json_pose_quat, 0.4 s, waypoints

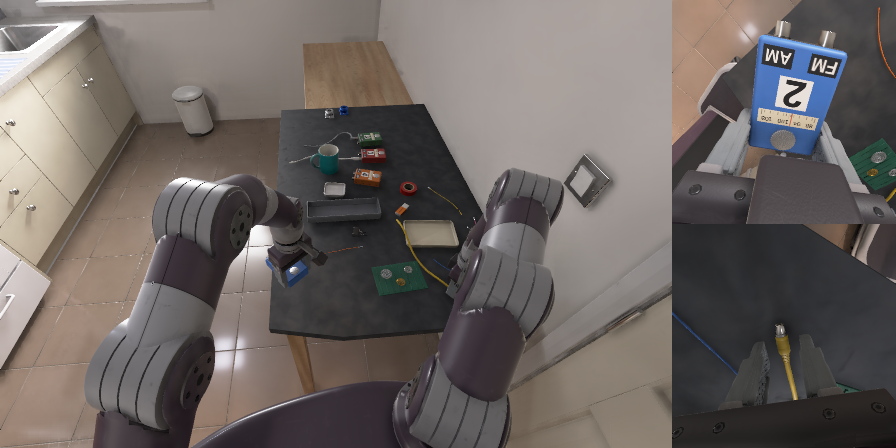R 368 -476 26, 0 1 -100, -46 89 1, 34. L 464 -33 145, -1 1 -100, 50 -87 -1, 64. Base. Camera 19 -23 831, 63 -17 -75, -26 -97 0
{"right": {"position": [0.368, -0.476, 0.026], "rotation": [0.002, 0.236, -0.972, -0.004], "gripper": 0.034}, "left": {"position": [0.464, -0.033, 0.145], "rotation": [0.005, -0.966, -0.257, 0.004], "gripper": 0.064}, "base": [0.000, 0.000, 0.000]}

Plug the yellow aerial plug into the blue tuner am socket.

{"right": {"position": [0.369, -0.474, 0.011], "rotation": [0.002, 0.232, -0.973, -0.004], "gripper": 0.027}, "left": {"position": [0.464, -0.033, 0.146], "rotation": [0.005, -0.966, -0.257, 0.003], "gripper": 0.054}}
